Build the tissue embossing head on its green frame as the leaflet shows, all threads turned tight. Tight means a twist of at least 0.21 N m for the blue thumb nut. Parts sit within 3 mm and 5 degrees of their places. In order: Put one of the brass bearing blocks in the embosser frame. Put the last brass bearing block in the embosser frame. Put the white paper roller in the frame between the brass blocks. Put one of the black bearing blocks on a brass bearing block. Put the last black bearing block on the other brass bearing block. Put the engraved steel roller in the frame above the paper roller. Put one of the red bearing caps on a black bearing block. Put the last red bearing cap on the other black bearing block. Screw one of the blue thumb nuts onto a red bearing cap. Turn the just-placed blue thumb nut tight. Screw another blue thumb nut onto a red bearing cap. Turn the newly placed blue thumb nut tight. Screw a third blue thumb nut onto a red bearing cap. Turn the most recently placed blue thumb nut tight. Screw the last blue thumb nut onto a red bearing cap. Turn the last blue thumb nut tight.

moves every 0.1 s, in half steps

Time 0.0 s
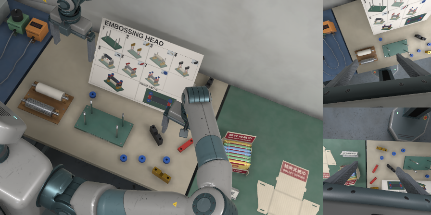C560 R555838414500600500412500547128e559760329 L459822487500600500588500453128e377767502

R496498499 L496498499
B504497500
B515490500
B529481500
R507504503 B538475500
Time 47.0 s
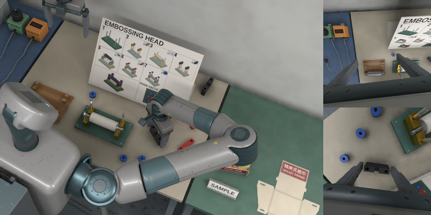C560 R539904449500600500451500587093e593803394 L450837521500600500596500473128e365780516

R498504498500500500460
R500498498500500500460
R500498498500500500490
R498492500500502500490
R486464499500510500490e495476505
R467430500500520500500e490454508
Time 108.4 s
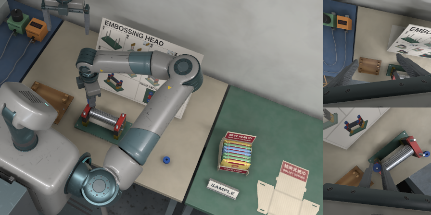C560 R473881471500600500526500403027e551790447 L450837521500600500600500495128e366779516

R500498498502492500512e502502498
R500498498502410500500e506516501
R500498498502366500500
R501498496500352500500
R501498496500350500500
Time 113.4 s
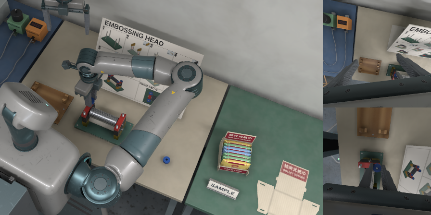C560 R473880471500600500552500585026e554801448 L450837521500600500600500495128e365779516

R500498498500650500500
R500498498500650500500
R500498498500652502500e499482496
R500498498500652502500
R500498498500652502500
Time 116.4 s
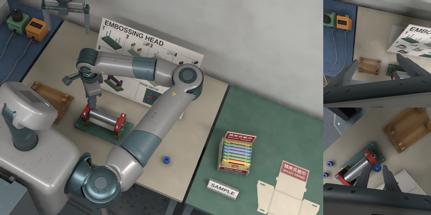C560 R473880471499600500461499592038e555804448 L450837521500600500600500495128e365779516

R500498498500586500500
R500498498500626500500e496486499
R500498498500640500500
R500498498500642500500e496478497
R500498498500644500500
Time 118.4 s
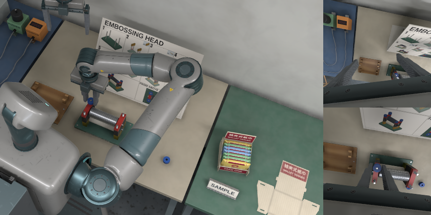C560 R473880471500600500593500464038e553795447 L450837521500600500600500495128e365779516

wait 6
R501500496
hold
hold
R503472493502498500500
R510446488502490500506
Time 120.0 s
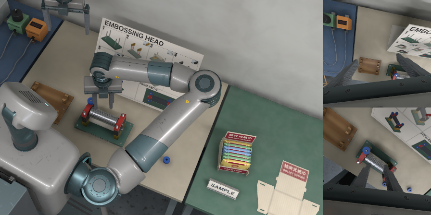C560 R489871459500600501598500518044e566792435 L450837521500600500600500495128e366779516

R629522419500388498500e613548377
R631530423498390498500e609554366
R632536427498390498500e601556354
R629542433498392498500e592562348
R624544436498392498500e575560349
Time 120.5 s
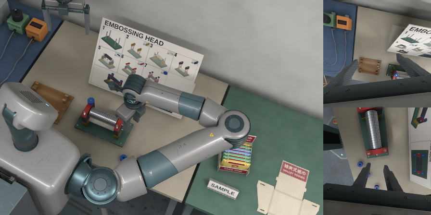C560 R515878444500600501557499582044e588803407 L450837521500600500600500495128e365779516

R617548439498394498500e560560353
R613548440498394498500e548554352
R610552435498394498500e536546350
R607556431500394498500
R601554429500408498500
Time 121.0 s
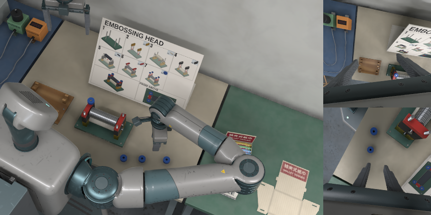C560 R539889431500600501486499599044e599814375 L450837521500600500600500495128e365779516

R588550433500432498500
R567538447500460498500
R538522469
hold
R503500496
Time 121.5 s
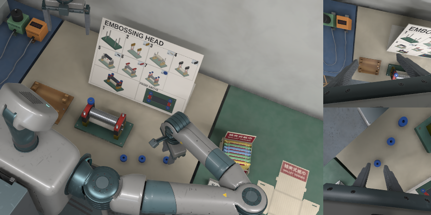C560 R550895423500600501463499593044e599819354 L450837521500600500600500495128e366779516

hold
hold
hold
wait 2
R496498501
hold
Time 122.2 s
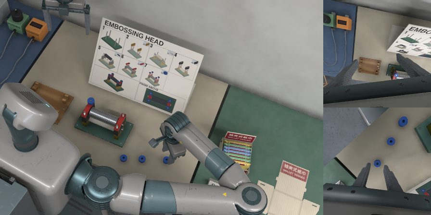C560 R549895423500600501463499593044e599819355 L450837521500600500600500495128e366779516

R496498501
hold
hold
hold
R498522500
R498548500498500500500
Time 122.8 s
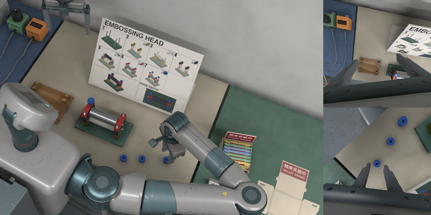C560 R549896424500600501463499593044e599819355 L450837521500600500600500495128e366779516

R498562498
R498558498
R498538498e500508508
R498518498502500500460e500500502
R498504500502498500460e500496502
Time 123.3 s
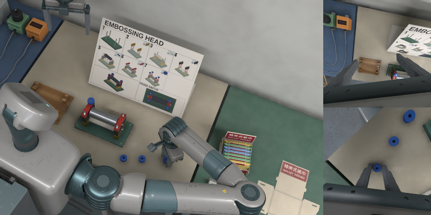C560 R549906423500600500463500593027e599823357 L450837521500600500600500495128e366779516

R498498500500498500465e499504504
R498498500500500500500e499504506
R498494502500500500500e501498504
R491474504500494500500
R481446513500484500500
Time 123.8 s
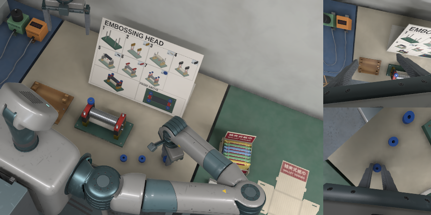C560 R549904424500600500461500592027e599822357 L450837521500600500600500495128e366779516

R457426533500462500500
R431418552500440500500
R410420565500424500500
R396422566500416500500e482452651
R389424560500416500500e471446653
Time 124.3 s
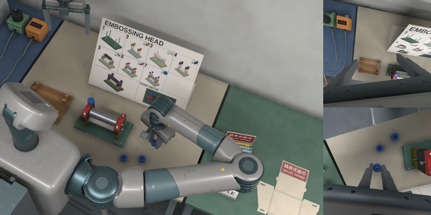C560 R534888435500600500425500566027e598815377 L450837521500600500600500495128e366779516

R384424551500416500500e459442653
R380426541500418500500e450444647
R378428534500418500500e441442641
R379438526500418502500e435448630
R386452521500420502500
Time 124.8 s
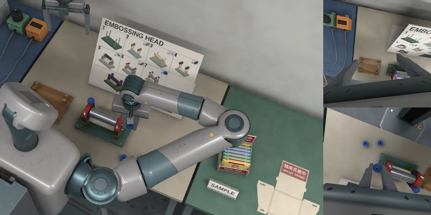C560 R509874443501600500401500513027e588803408 L450837521500600500600500495128e366779516

R412482514500438502500
R441508509500460500500
R469518502500480500500
R488514500
hold
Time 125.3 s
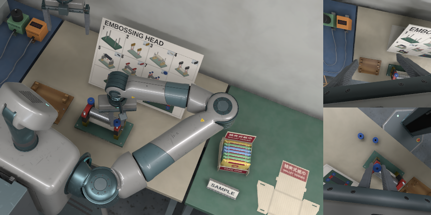C560 R499875445500600500401500488027e580802421 L450837521500600500600500495128e366779516

hold
hold
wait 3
R503500496
hold
hold
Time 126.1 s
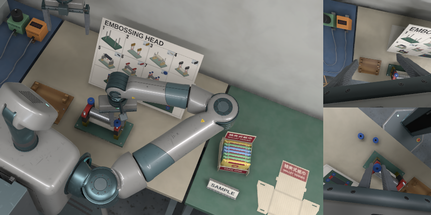C560 R500875445500600500401500489027e580802421 L450837521500600500600500495128e365779516

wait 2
R498498498500496500500
R498502498500480500500
R498504498500458502500
R498508498500424502500e504520499
R500510498500396500500e504520501
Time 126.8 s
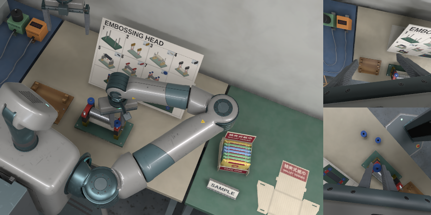C560 R500876445500600500405500469027e581804421 L450837521500600500600500495128e366779516

R500512498502376500500e500522502
R500512498502376500500
R500512498500408500500
R500510498
R498510498
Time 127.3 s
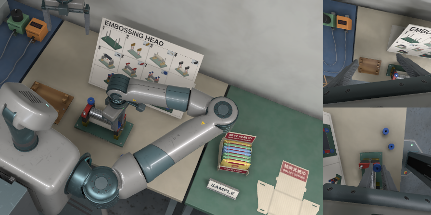C560 R500878445500600500449500414027e581808422 L450837521500600500600500495128e366779516

R498510498500504500500
R498508498502546500500
R500504498502592500500e498496498
R500500498500626500500
R500500498500642500500
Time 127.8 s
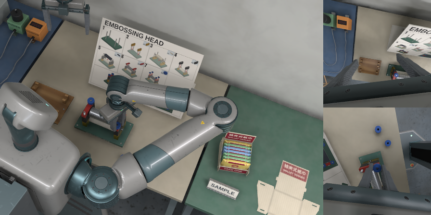C560 R500880445500600500421500439027e581808422 L450837521500600500600500495128e366779516

R500500498500648500500e500492498
R500500498500648500500
R498500498500648500500e498486500
R498500498500648500500
R498500498500648500500e500486498
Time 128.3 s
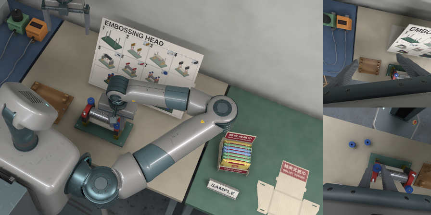C560 R500880445500600500407500538027e581806422 L450837521500600500600500495128e365779516

R500500498500650500500
R500500498500648500500e498484498
R500500498500648500500
R500500498500648500500
R500500498500650500500e498490500
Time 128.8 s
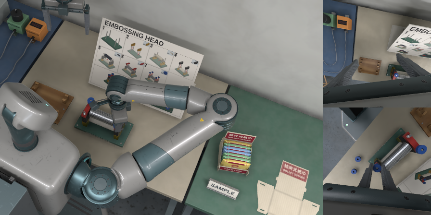C560 R500880445500600500487500599027e580803421 L450837521500600500600500495128e366779516

R500500498500650500500
R500500498500648500500e500488498
R500500498500648500500
R500500498500648500500e498486498
R500500498500650500500
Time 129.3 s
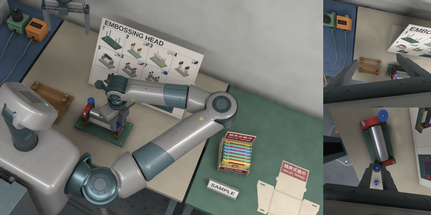C560 R500880445500600500579500561027e580800421 L450837521500600500600500495128e366779516

R500498498500648500500
R500498498500648500500e498486498
R500498498500648500500
R500498498500650500500
R500498498500650500500e496484497
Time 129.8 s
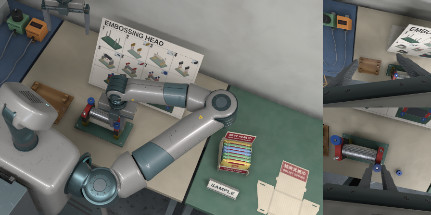C560 R500880445500600500592500461027e579797421 L450837521500600500600500495128e366779516

R500498498500648500500
R500498498500648500500
R500498498500646500500e496486497
R500498498500616500500
R500498498500570500500
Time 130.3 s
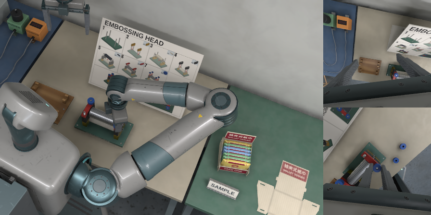C560 R500880445500600500515500401027e579794421 L450837521500600500600500495128e366779516

hold
hold
hold
hold
R500498498500452500511
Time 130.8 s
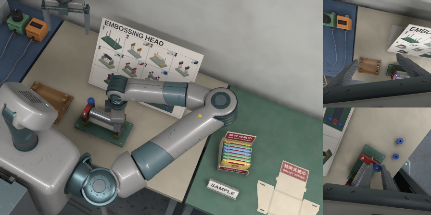C560 R500880445500600500502500400027e578794421 L450837521500600500600500495128e366779516

R500498498502406500500
R500498498502368500500e504516499
R498500498500356500500
R498500498500352500500
R498498498500352500500e504516501
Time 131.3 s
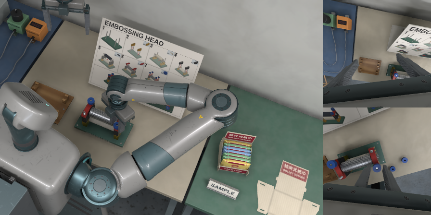C560 R500880445500600500574500433038e579796421 L450837521500600500600500495128e366779516

R500498498502352500500
R500498498502352500500e502512498
R500500498500352500500
R498500498500350500500
R498500498500350500500e502516502
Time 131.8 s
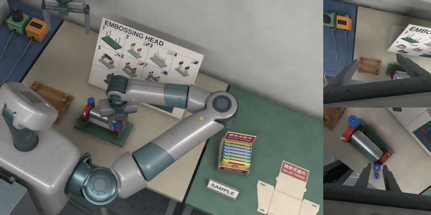C560 R500880445500600500595500531038e580799421 L450837521500600500600500495128e366779516

R498498498500350500500
R500498498500352500500
R498498498500352500500e504516501
R500500498500352500500
R500500498500352500500e504512499
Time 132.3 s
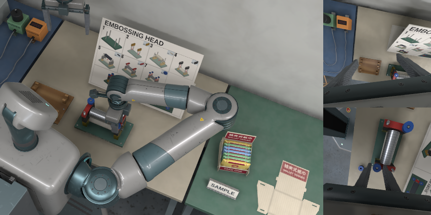C560 R500880445500600500519500598038e580802422 L450837521500600500600500495128e365779516

R498500498500352500500
R498498498500352500500
R498498498500350500500e504516501
R500498498500350500500
R500500498500352500500e504514499
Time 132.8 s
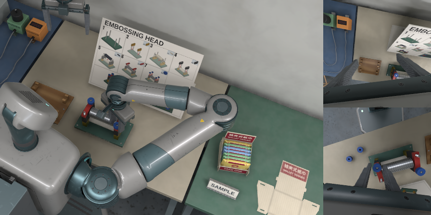C560 R500880445500600500424500565038e580805422 L450837521500600500600500495128e366779516

R500500498500352500500
R498498498500352500500e502512500
R498498498500350500500
R498498498500350500500e502512500
R500498498500352500500
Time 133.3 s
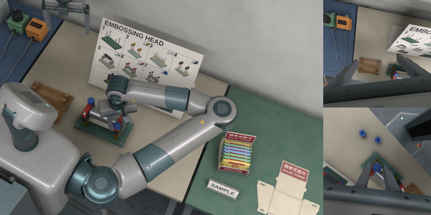C560 R500880445500600500406500466038e581808422 L450837521500600500600500495128e365779516

R500498498502354500500e502514498
R500500498502418500500
R500500498500510500462
R498500498500590500500e498492500
R498498498500632500500
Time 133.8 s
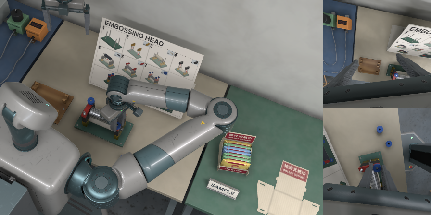C560 R500880445500600500425500434027e581809422 L450837521500600500600500495128e365779516

R500498498500644500500
R500498498500648500500e496486499
R500498498500648500500
R500498498500648500500
R500498498500648500500e498484498
